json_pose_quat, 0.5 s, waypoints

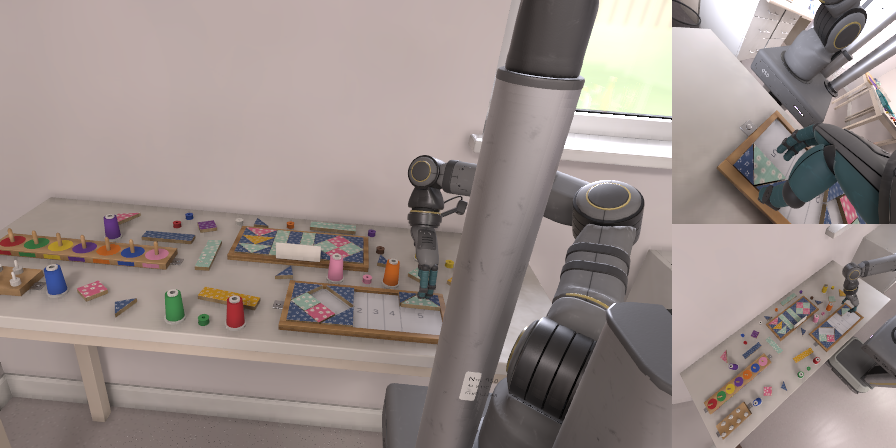R 399 115 57, 17 0 -98, -98 -1 -17, 46, tips 13 10 105, 21 69 106, 6 69 106. Base. Camera -373 271 567, 89 3 -46, 7 -100 7
{"arm": {"position": [0.399, 0.115, 0.057], "rotation": [0.063, -0.706, 0.702, -0.060], "gripper": 0.046, "thumb": [0.013, 0.010, 0.105], "index": [0.021, 0.069, 0.106], "middle": [0.006, 0.069, 0.106]}, "base": [0.000, 0.000, 0.000]}

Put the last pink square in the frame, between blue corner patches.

{"arm": {"position": [0.398, 0.115, 0.095], "rotation": [0.062, -0.707, 0.702, -0.060]}}
